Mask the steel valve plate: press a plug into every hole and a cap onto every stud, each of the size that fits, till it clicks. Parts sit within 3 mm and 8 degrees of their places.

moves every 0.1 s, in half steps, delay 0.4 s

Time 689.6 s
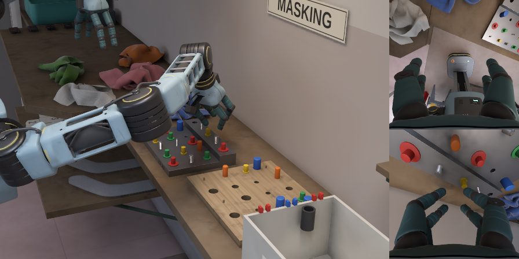C523 R515643603525590536419500558030t518478631i519524631m481521631r481480631e473603513 L429597641500600500567500425112t519566631i519434631m481434631r481566631e360569624

R571502394500518500500
R565508400500518500500
R556516411500516500500
R539524436498512499500
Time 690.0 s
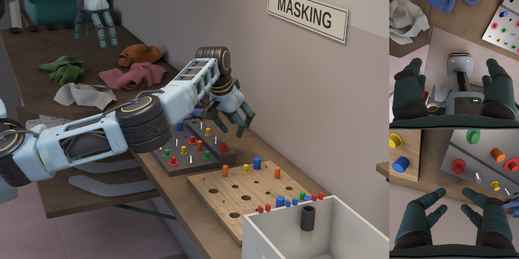C523 R529641583530590533426500567028t518478631i519522631m481521631r481478631e474604500 L430597640500600500567500425112t519566631i519434631m481434631r481566631e360569624

R523526462
R509520484498504499500
hold
R498502499
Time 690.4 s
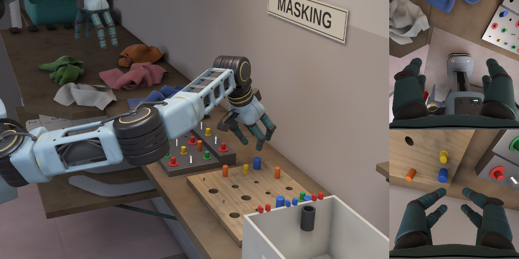C523 R539644568532590530432499574028t518478631i519522631m481521631r481478631e473607493 L430597640500600500567500425112t519566631i519434631m481434631r481566631e360569624

hold
hold
R497512500t500506500i500496501m500495500r500504501
R497526500
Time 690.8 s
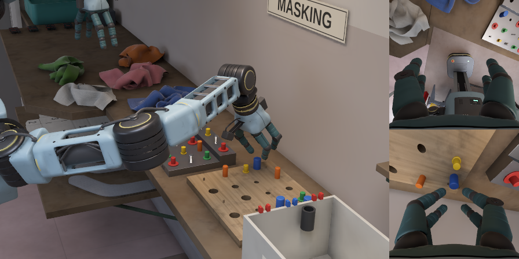C523 R540646566533590529434500575028t518478631i519522631m481521631r481478631e473608492 L430597640500600500567500425112t519566631i519434631m481434631r481566631e360569624

R496530499t500506500i500495500m500495500r500505500
R496522499t500504500i500494500m500495500r500506500
R497512500t500504498i500494498m500494498r500506498
R497504500t500513494i500480491m500481491r500520491
Rt500521489i500469483m500471483r500529483
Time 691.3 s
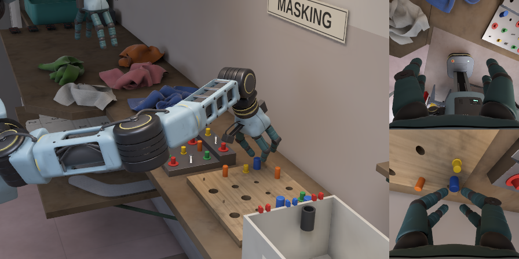C523 R541649566533590529434500575020t518483631i519519632m481518631r481481631e473609492 L430597640500600500567500425112t519566631i519434631m481434631r481566631e360569624

hold
Rm500481489r500519489
Rt501519491
R496488502i500469483m500481489r500519489
